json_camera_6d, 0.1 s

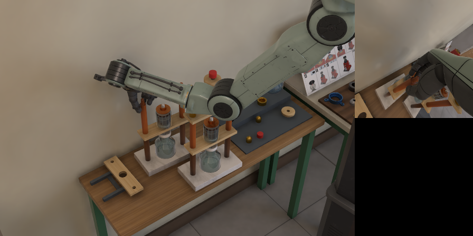R -121 -49 1808, 6 73 68, 50 -61 61, 31, tips 20 30 149, 31 80 150, 8 81 150, -13 50 71. Base. Camera 1509, -2 -73 -68
{"arm": {"position": [-0.121, -0.049, 1.808], "rotation": [-0.865, -0.306, 0.398, 0.498, -0.614, 0.612], "gripper": 0.031, "thumb": [0.020, 0.030, 0.149], "index": [0.031, 0.080, 0.150], "middle": [0.008, 0.081, 0.150], "ring": [-0.013, 0.050, 0.071]}, "base": [0.000, 0.000, 0.000]}

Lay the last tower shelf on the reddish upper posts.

{"arm": {"position": [-0.122, -0.064, 1.795], "rotation": [-0.865, -0.306, 0.398, 0.498, -0.614, 0.612], "gripper": 0.049, "thumb": [0.020, 0.020, 0.149], "index": [0.031, 0.091, 0.150], "middle": [0.008, 0.091, 0.150], "ring": [-0.013, 0.049, 0.078]}, "base": [0.000, 0.000, 0.000]}
